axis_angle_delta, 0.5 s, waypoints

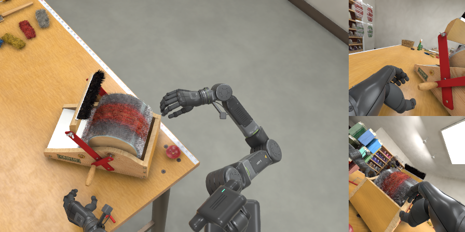R 250 -506 140, 73 30 -62, 57 24 79, 30, tips 15 24 124, 21 69 126, 4 69 125, -12 70 122, -28 72 109. L 513 -175 75, 2 -80 -60, -97 13 -20, 50, tips 15 -15 124, 21 -80 125, 4 -80 125, -12 -80 122, -27 -82 109. Camera 245 399 1541, -1 -54 -84, -100 -7 6

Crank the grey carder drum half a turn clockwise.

right position: 2.3 0.8 -2.4; rotation: -0.07 -0.77 -0.63 0.1; gripper: 2.1; thumb: 0.0 0.4 0.0; index: 0.0 -0.6 0.0; middle: 0.0 -0.5 0.0; ring: 0.0 -0.5 0.0; little: 0.0 -0.5 0.0
left position: -0.2 -4.0 0.0; gripper: 4.0; thumb: 0.0 -0.8 0.0; index: 0.0 0.6 0.0; middle: 0.0 0.3 0.0; ring: 0.0 0.5 0.0; little: 0.0 0.5 0.0
